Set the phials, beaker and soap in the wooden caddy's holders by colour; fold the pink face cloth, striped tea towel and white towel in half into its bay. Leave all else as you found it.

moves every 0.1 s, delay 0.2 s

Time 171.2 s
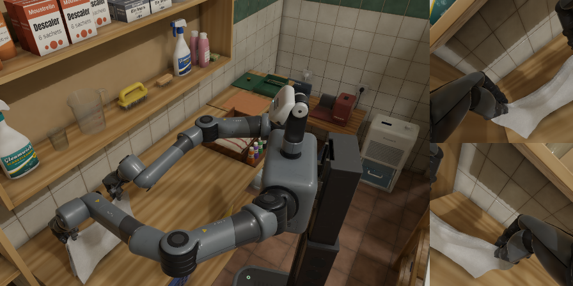C538 R405727464499600500416499554000t516535625i524552625m506552625r486543556e491686517 L376728421500600500584500446000t516463624i524447626m506447625r487453621e476673366

R524488538500492499500e515498550 L537488532500492499500
R524490539500492499500 L537490533500492500500i499515494
R524491538500492499500 L537491533500492500500
R525492538500492499500 L537490532500492499500
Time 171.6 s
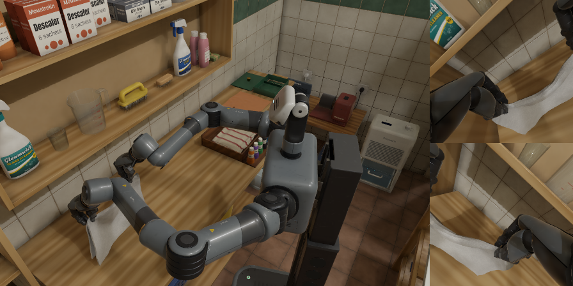C538 R415719479500600500411499545000t516535625i524552625m506552625r486543556e496683538 L392719433500600500590500456000t516463624i524447626m506447625r487453621e481667361

R525491538500492499500 L537490532500493499500
R524491538500493499500 L536490532500493500500
R522492536500493499500 L534492530500493500500
R520493531500494499500 L529493526500494500500
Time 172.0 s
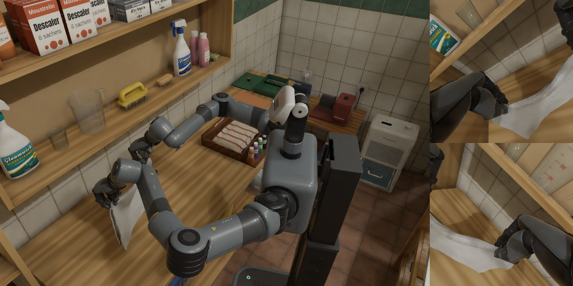C538 R426714496500600500406499534000t516535625i524552625m506552625r486543556e508683557 L408715448500600500594500466000t515463624i524448626m506447625r487453621e481664362

R514495521500495499500 L521494518500495499500
R508497513 L513496511500497499500
R503498505501499500500 L505499504
L501500501
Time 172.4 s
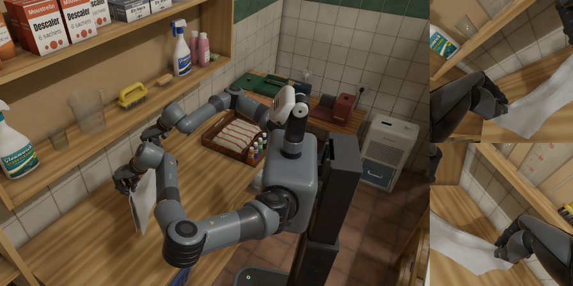C538 R434711509500600500403500525000t516535625i524552625m506551625r486543556e520683568 L421712459500600500597500476000t515463624i524448625m506447625r487453621e478663367

R500500499 L500500500
R500500500500500499500
hold
hold
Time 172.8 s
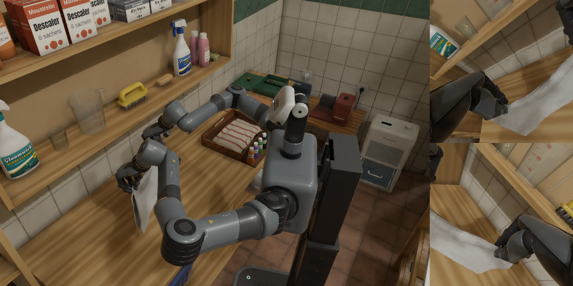C538 R435711510500600501403500524000t516535625i524552625m506551625r486543556e521682569 L423711460500600500597499477000t515463624i524448625m506447625r487453621e478662368

hold
hold
hold
hold
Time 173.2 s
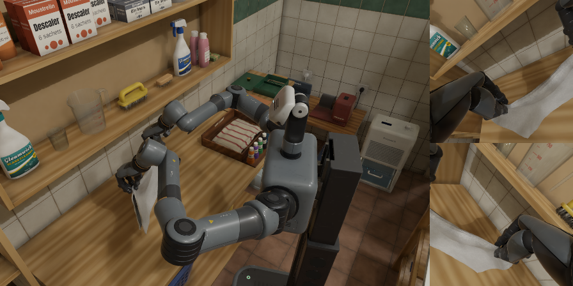C538 R435711510501600501403500524000t516535625i524552625m506551625r486543556e521682569 L423711460501600500597499477000t515463624i524448625m506447625r487453621e478662368

hold
hold
hold
hold
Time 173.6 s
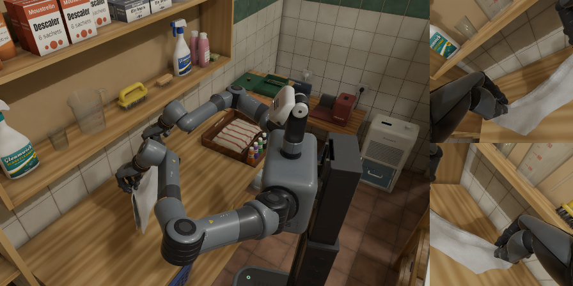C538 R435711510501600501403500524000t516535625i524552625m506551625r486543556e521682569 L423711460501600500597499477000t515463624i524448625m506447625r487453621e478662368

hold
hold
hold
hold
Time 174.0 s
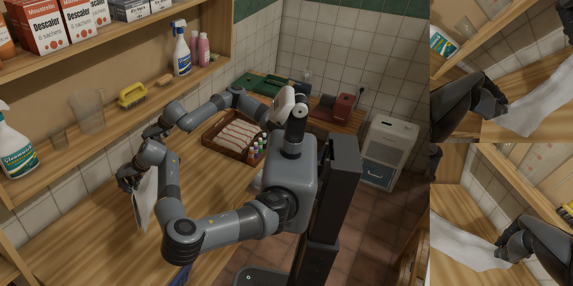C538 R435711510501600501403500524000t516535625i524552625m506551625r486543556e521682569 L423711460501600500597499477000t515463624i524448625m506447625r487453621e478662368

hold
hold
hold
hold
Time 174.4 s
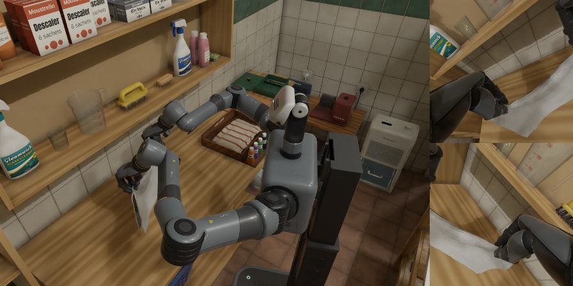C538 R435711510501600501403500524000t516535625i524552625m506551625r486543556e521682569 L423711460501600500597499477000t515463624i524448625m506447625r487453621e478662368

hold
hold
hold
hold
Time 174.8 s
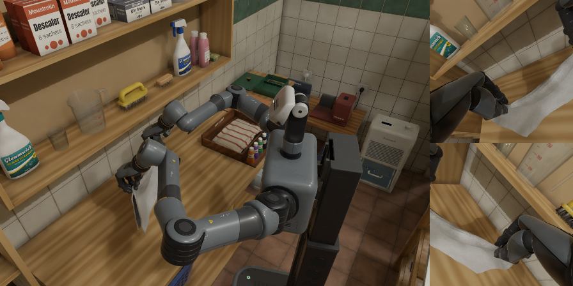C538 R435711510501600501403500524000t516535625i524552625m506552625r486543556e521682569 L423711460501600500597499477000t515463624i524448625m506447625r487453621e478662368

hold
hold
hold
hold
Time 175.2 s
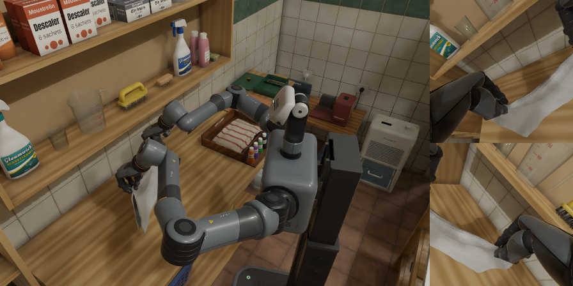C538 R435711510501600501403500524000t516535625i524552625m506552625r486543556e521682569 L423711460501600500597499477000t515463624i524448625m506447625r487453621e478662368

hold
hold
B500500497
B500500489
B500500476
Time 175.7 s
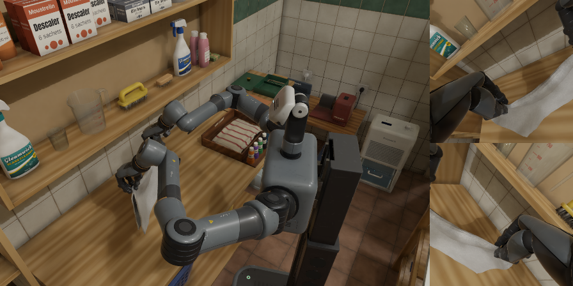C538 R435711510501600501403500524000t516535625i524552625m506552625r486543556e521682569 L423711460501600500597499476000t515463624i524448625m506447625r487453621e478662368

R501500502 B500500463
L501500503 B500500452
R501500503499500501500 B500500444
Rt503526490 B500500437
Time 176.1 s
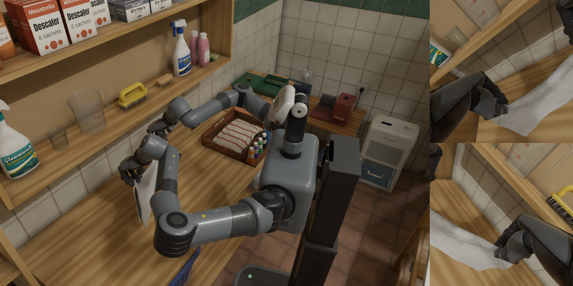C538 R440711521501600501405500532000t516535625i524552625m506552625r486543556e529682572 L424711472501600500595499469000t515463624i524448625m506447625r487453621e473662374

R501499500500500500500 B500500431
R501499500 L501499500 B500500426
B500500424
B500500424
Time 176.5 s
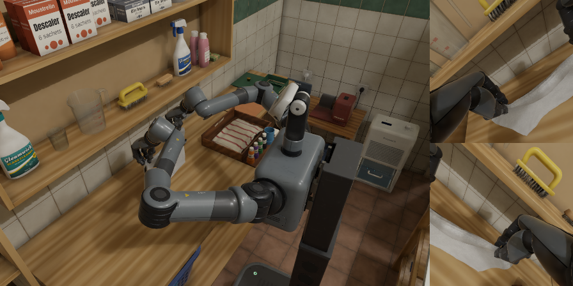C538 R457711546500600500413500550000t516535625i524552625m506552625r486543556e553683578 L431711501501600500587499450000t515463624i524447626m506447625r487453621e460662394

R501500500 B500500426
B500500430
B500500436
B500500444
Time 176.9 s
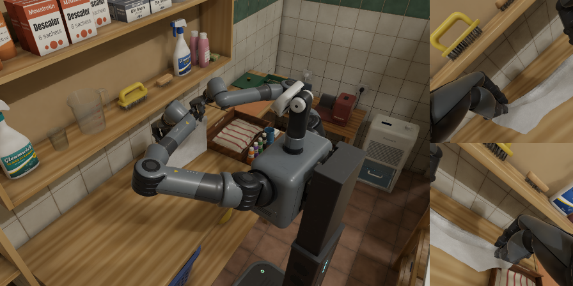C538 R482711571500600500427500569000t515535624i524552625m506552625r486543556e582683579 L446711533500600499573499432000t516463624i524447626m506447625r487453621e450662422

B500500454
L499500499 B500500465
B500500476
R498500498 B500500488
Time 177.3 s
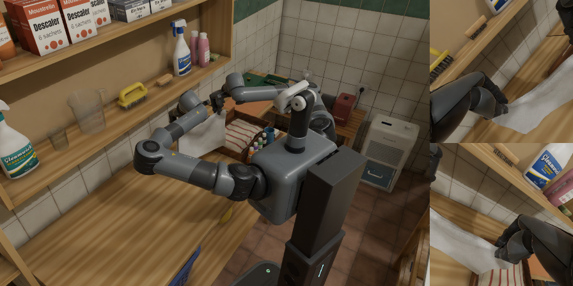C538 R503711584500600500439500579000t515535624i524551625m506552625r486543556e605683576 L461711552500600499561499421000t516463624i524447626m506447625r487453621e446662444

L498500498
hold
R499499499
hold
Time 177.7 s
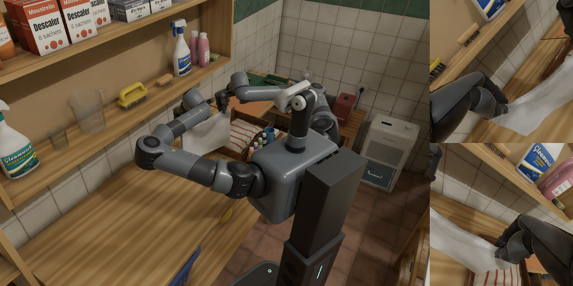C538 R507711586500600500442500582000t515535624i524551625m506552625r486543556e610683574 L464711556500600499559499419000t516463624i524447626m506447625r487453621e446662449

hold
hold
hold
hold
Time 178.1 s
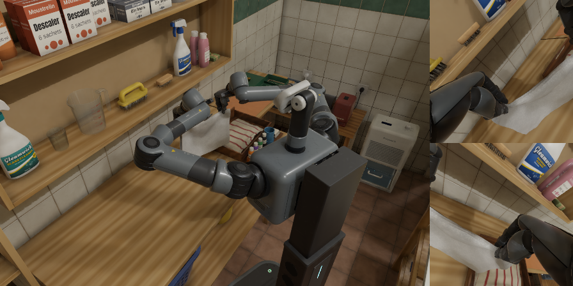C538 R506711585501600500442500581000t515535624i524551625m506552625r486543556e610683574 L464711555500600499559499419000t516463624i524447626m506447625r487453621e446662449

hold
hold
hold
hold
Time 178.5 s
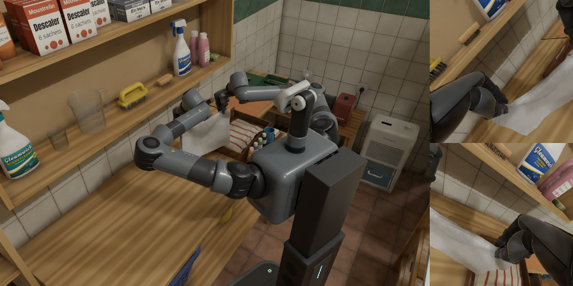C538 R506711585501600500442500581000t515535624i524551625m506552625r486543556e610683574 L464711555500600499559499419000t516463624i524447626m506447625r487453621e446662449

hold
hold
hold
hold
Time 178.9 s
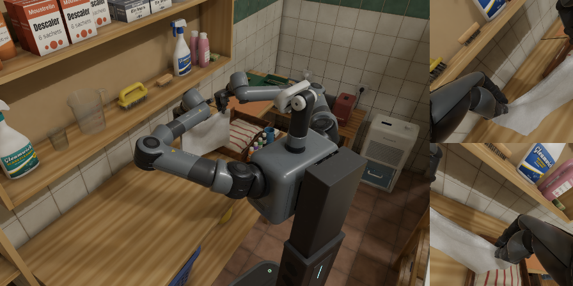C538 R506711585501600500442500581000t515535624i524551625m506552625r486543556e610683574 L464711555500600499559499419000t516463624i524447626m506447625r487453621e446662449

hold
hold
hold
hold
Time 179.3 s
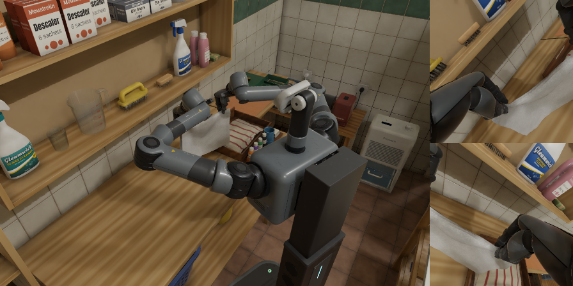C538 R506711585501600500442500581000t515535624i524551625m506552625r486543556e610683574 L464711555500600499559499419000t516463624i524447626m506447625r487453621e446662449

hold
hold
hold
hold
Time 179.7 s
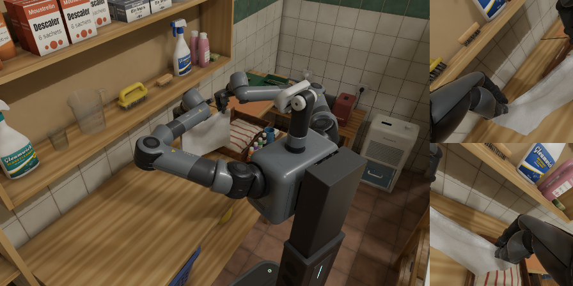C538 R506711585501600500442500581000t515535624i524551625m506552625r486543556e610683574 L464711555500600499559499419000t516463624i524447626m506447625r487453621e446662449

hold
hold
hold
hold
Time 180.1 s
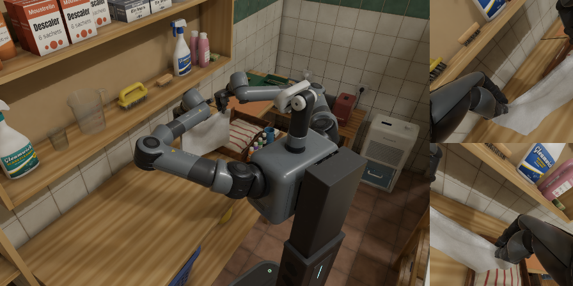C538 R506711585501600500442500581000t515535624i524551625m506552625r486543556e610683574 L464711555500600499559499419000t516463624i524447626m506447625r487453621e446662449

hold
hold
hold
hold
hold
